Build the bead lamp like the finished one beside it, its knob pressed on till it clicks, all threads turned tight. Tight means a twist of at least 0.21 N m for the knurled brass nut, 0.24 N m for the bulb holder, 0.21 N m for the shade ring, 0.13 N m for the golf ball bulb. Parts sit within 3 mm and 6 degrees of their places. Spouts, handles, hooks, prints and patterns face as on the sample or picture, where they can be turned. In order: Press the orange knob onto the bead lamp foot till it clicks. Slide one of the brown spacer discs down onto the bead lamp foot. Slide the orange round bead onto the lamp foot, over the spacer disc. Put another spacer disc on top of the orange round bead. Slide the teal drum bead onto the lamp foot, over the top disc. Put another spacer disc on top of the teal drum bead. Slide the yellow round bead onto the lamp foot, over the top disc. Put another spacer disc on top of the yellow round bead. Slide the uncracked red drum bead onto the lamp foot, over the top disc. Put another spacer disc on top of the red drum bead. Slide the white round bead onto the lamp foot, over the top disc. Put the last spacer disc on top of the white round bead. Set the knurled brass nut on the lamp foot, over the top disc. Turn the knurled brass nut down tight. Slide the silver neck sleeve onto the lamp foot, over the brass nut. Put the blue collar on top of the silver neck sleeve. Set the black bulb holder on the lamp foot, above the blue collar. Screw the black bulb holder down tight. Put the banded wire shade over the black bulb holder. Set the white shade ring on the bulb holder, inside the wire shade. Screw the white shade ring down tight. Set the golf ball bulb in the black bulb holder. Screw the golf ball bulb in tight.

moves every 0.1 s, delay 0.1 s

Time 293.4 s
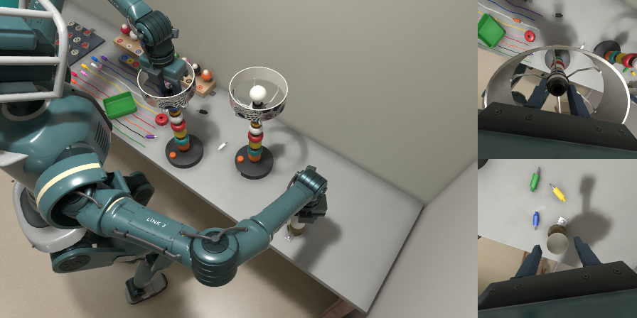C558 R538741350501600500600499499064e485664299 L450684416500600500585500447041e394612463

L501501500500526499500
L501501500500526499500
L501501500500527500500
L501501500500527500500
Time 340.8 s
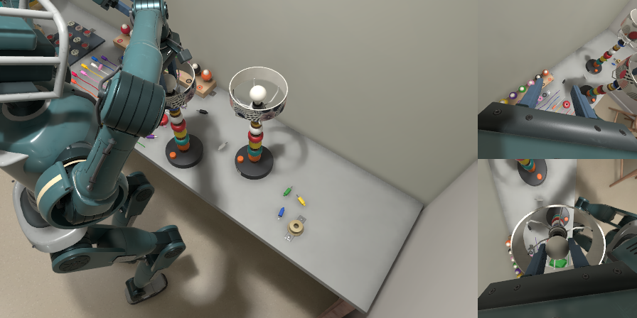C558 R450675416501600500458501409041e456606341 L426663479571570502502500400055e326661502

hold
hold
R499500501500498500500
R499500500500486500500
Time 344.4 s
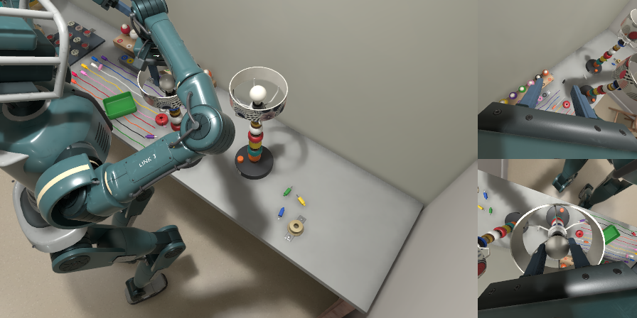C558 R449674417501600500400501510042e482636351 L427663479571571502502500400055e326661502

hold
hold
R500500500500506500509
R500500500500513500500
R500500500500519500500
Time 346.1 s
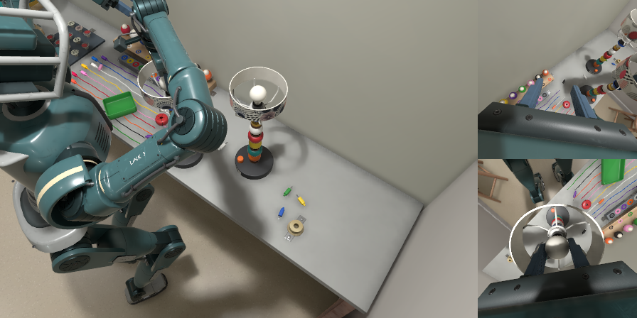C558 R449674417501600500463500593042e478628347 L427663479571571502502500400055e326661502

R500500500500525500500
R500500500500525500500
R500500500500525500500e493491496
R500500500500526500500
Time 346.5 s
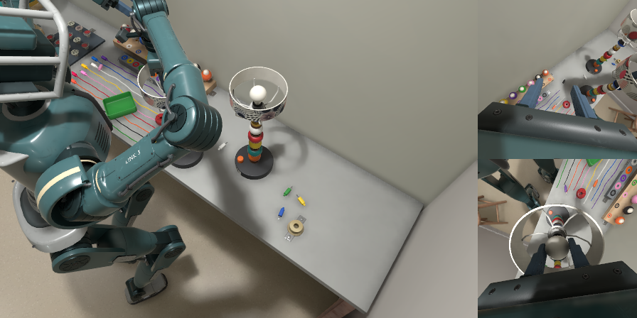C558 R449674417501600500499500600042e476624346 L427663479571571502502500400055e326661502

R500500500500526500500
R500500500500526499500
R500500500500525499500
R500500500501525500500
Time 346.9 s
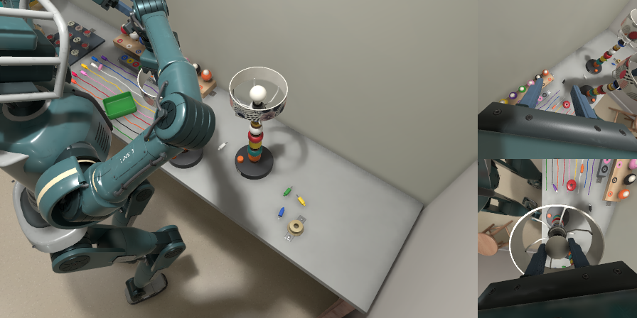C558 R449674417501600500536500593042e473621345 L427663479571571502502500400055e326661502

R500500500501526500500e493491496
R500500500500526500500
R500500500500525500500
R501500500500525500500
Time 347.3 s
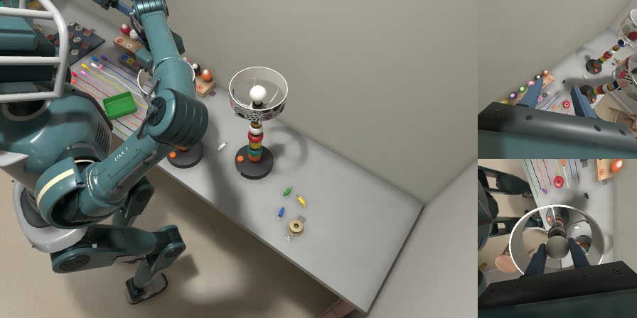C558 R449674417501600500568500574042e470618344 L427663479571570502502500400055e326661502

R500500500500525499500e490491497
R500500500500526499500
R500500500500526500500
R500500500501525500500
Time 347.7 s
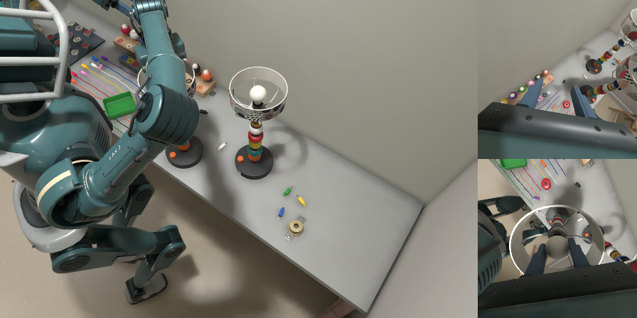C558 R449675417501600500590499544042e467614343 L427663479571571502502500400055e326661502

R500500500501525500500
R500500500500525500500e489490498
R500500500500526500500
R500500500500526500500
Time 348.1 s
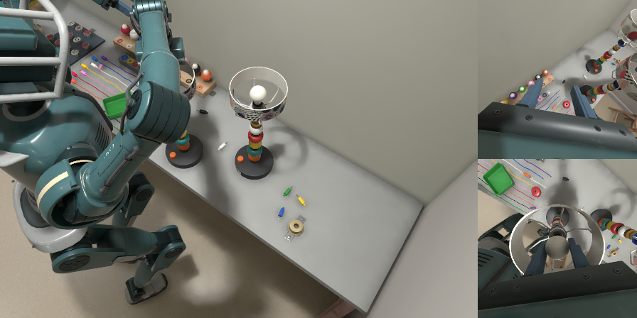C558 R449675417500600500600500509042e463611342 L427663479571571502502500400055e326661502

R500500500500525500500
R500500500500525500500
R500500500500525500500
R500500500500526500500
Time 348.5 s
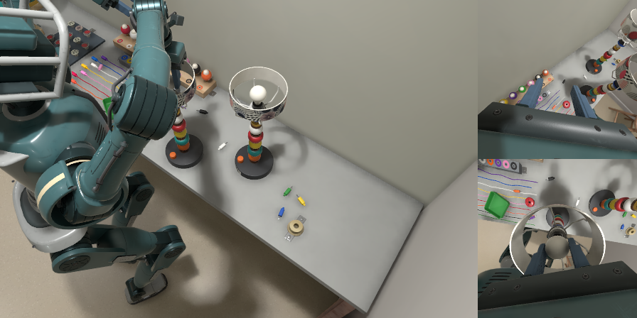C558 R449675417501600500596499472042e459608342 L427663479571571502502500400055e326661502

R500500500500526500500
R500500500500525500500e494496500
R500500500500525500500
R500500500500525500500e498499499
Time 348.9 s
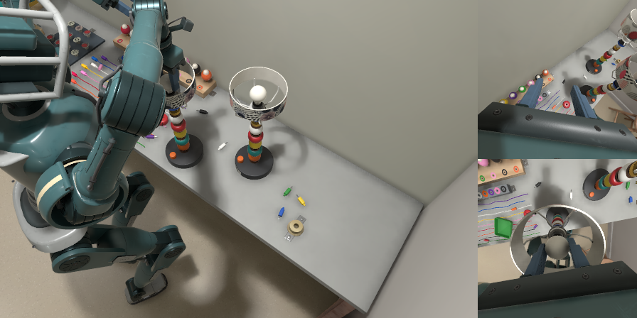C558 R449675416501600500579499439042e456606342 L427663479571571502502500400055e326661502

R500500500500526500500e502501499
R500500500500526500500e504502499
R500501500500526500500e504502499
R500501500500526500500
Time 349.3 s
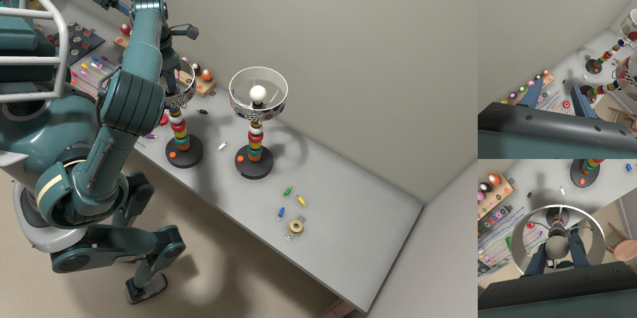C558 R449675416501600500551499414042e456606342 L427663479571571502502500400055e326661502

R501501500500526501500e499500499
R501501499500525500500e501501499
R501501500500525500500
R501501500500525500500e501500499
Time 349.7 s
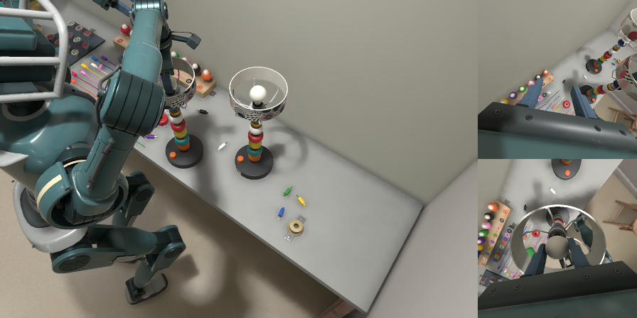C558 R449675416501600500516500401042e456606342 L426663479571571502502500400055e326661502

R501501500500526500500
R501501499500526500500e500499499
R500500500500495500500e502501500
hold
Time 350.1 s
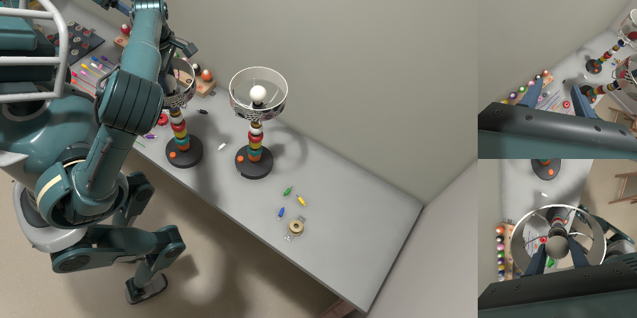C558 R449675416501600500480500402042e455605342 L427663479571570502502500400055e326661502

hold
hold
hold
R501500500500499500490
hold
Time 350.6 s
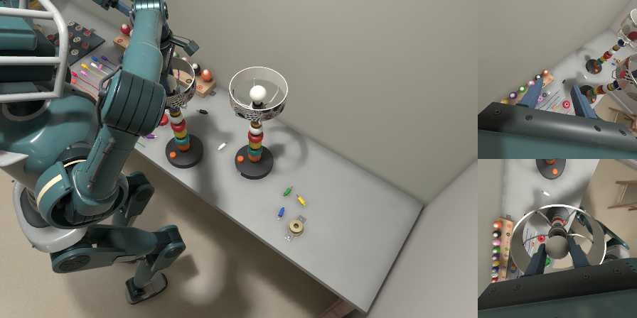C558 R449675416501600500493500400042e456606342 L427663479571571502502500400055e326661502

hold
R501501500
R501505500
R501508500
R501509500500502500500
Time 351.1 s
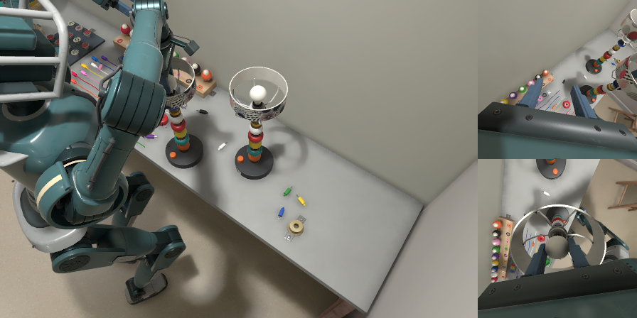C558 R449675416501600500494500400041e456606342 L426663479571570502502500400055e326661502

R501509500500503500500
R501509500500504500500
R501509500500504500500
R501509500500503500500
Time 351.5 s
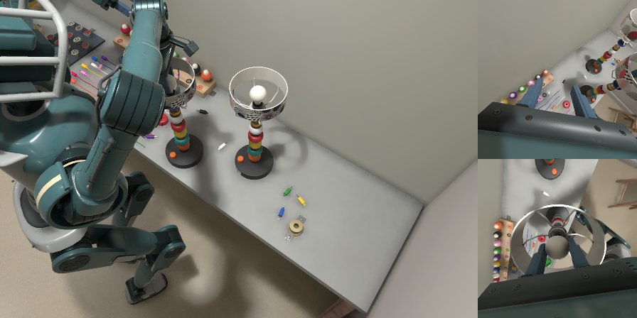C558 R449675416501600500491500400041e456606342 L426663479571570502502500400055e326661502

R501509500500502500500
hold
hold
R501509500500502500500
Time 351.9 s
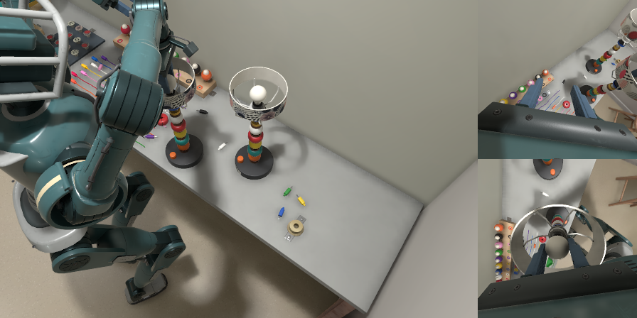C558 R449675416501600500488500401041e455606342 L426663479571570502502500400055e326661502

R501509500500503500500
hold
hold
R501509500500502500500
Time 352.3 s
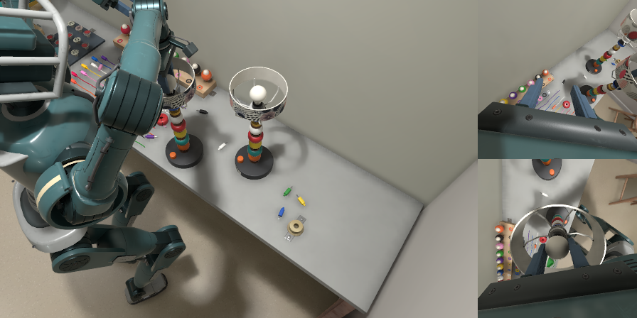C558 R449675416501600500486500401041e455605342 L426663479571570502502500400055e326661502

R501509500500504500500
hold
hold
R501509500500502500500
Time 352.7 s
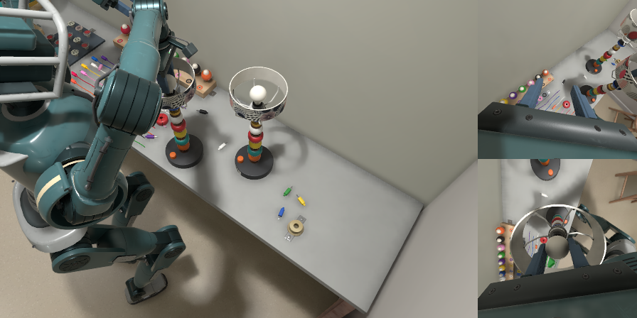C558 R449675416501600500483500401041e455605342 L426663479571570502502500400055e326661502

R501509500500503500500e504503501
R501509500500503500500e505503501
hold
hold
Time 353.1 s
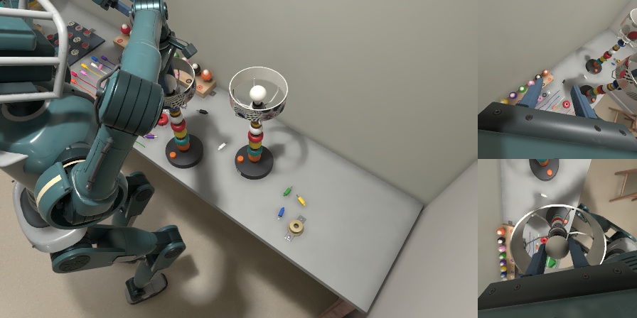C558 R449675416501600500481500402041e455606342 L426663479571570502502500400055e326661502

hold
R501509500500502500500
R501509500500503500500
hold
hold
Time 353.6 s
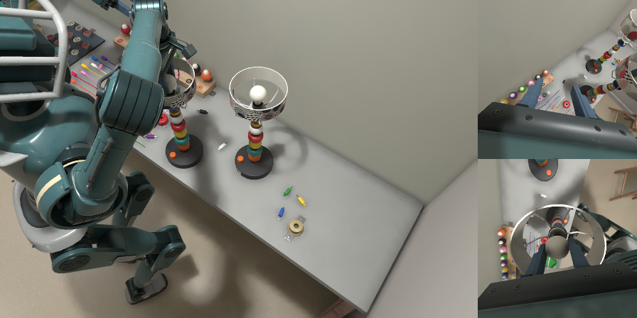C558 R449675416501600500479500402041e455606342 L426663479571570502502500400055e326661502

R501509500500503500500
R501509500500504500500
hold
hold
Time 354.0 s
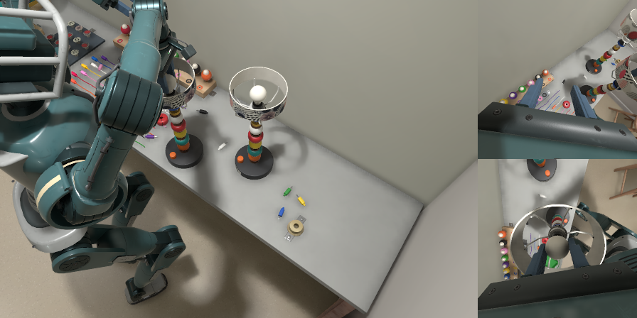C558 R449675416501600500476500403041e455605342 L426663479571570502502500400055e326661502

R501509500500502500500
R501509500500503500500
R501509500500503500500
hold
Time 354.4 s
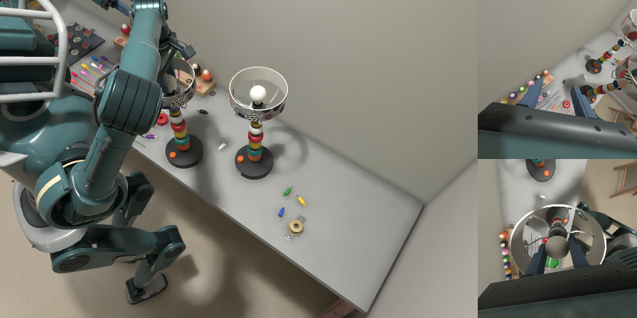C558 R449675416501600500474500403041e455605342 L426663479571570502502500400055e326661502

hold
R501509500500502500500
R501509500500503500500e505504501
R501509500500503500500
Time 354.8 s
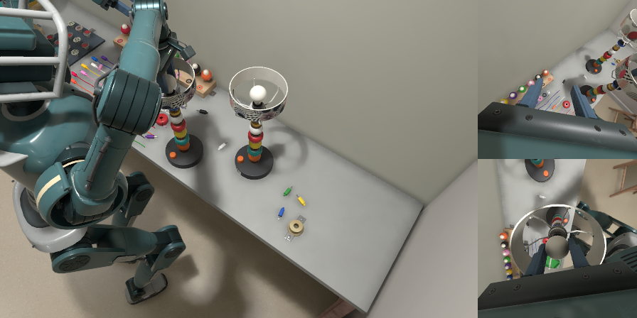C558 R449675416501600500472500404041e455605342 L426663479571570502502500400055e326661502

hold
hold
R501509500500502500500
R501509500500503500500
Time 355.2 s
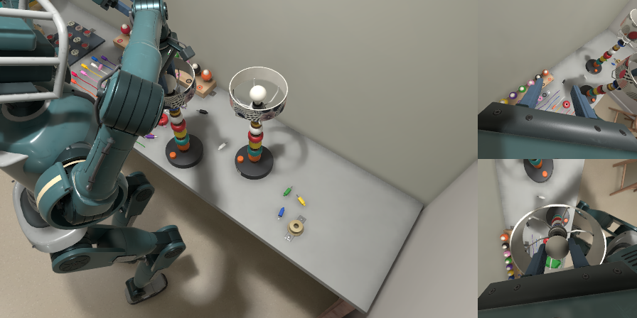C558 R449675416501600500470500405041e456606342 L426663479571570502502500400055e326661502

R501509500500503500500
hold
hold
R501509500500502500500
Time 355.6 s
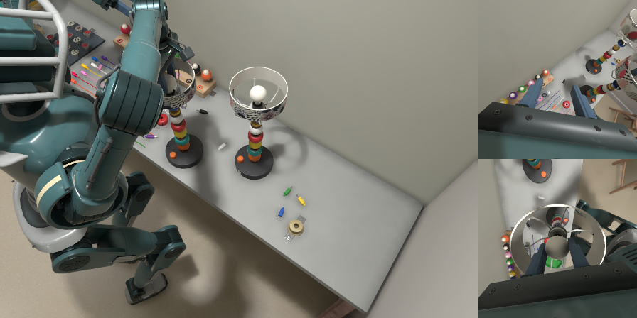C558 R449675416501600500468500405041e455606342 L426663479571570502502500400055e326661502

R501509500500503500500
R501509500500503500500
hold
hold
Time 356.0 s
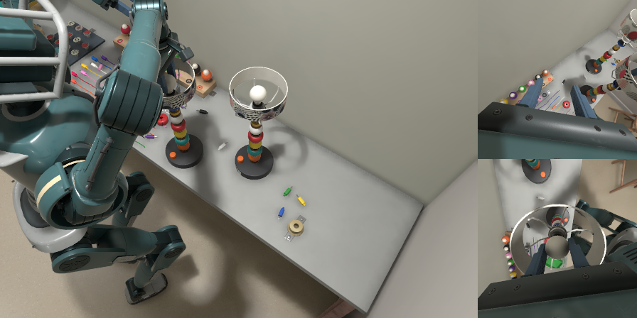C558 R449675416501600500466500406041e455606342 L426663479571570502502500400055e326661502

R501505500
R500501500500502500516
R500500500
hold
hold
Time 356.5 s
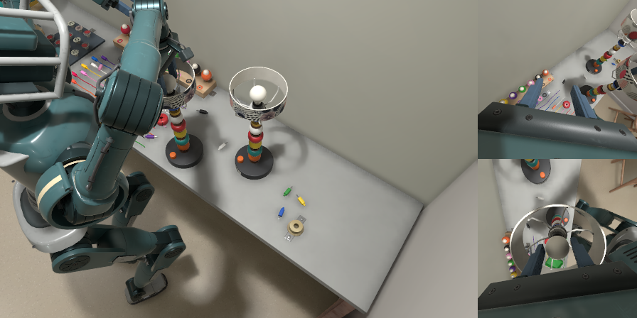C558 R449675416501600500465500406055e455606342 L427663479571571502502500400055e326661502

hold
R500500500500500500500
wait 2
R501490500
R501478500
R500465500
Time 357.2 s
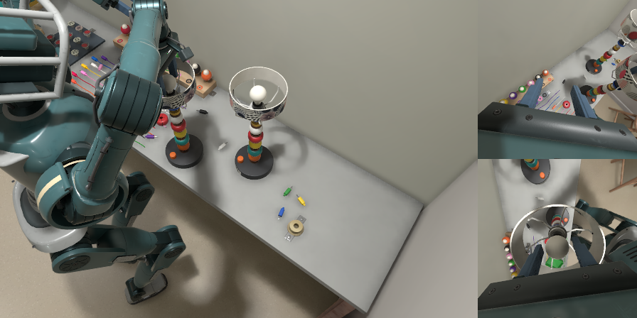C558 R450674416501600500465500406057e455605342 L427663479571571502502500400055e326661502

R499458500e501500499
R500455500499500500500e501501502
R501458500
R500467500
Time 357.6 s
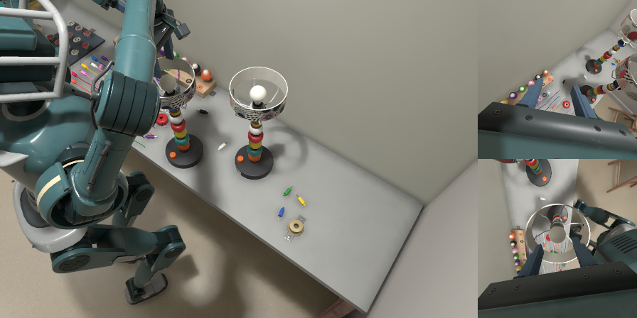C558 R450657417501600499464500407057e454605341 L427663479571571502502500400055e326661502

R499477500
R500489500
hold
R500500500
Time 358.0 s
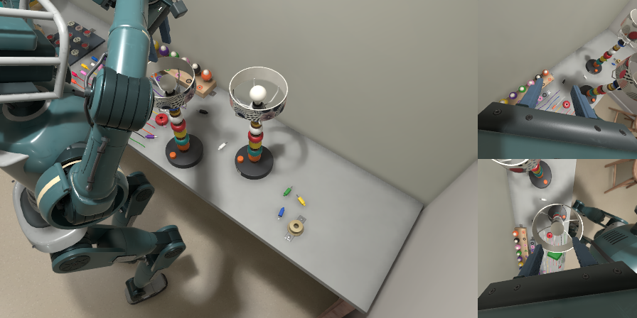C558 R450646417501600499464499407057e452604342 L427663479571571502502500400055e326661502

hold
hold
hold
hold
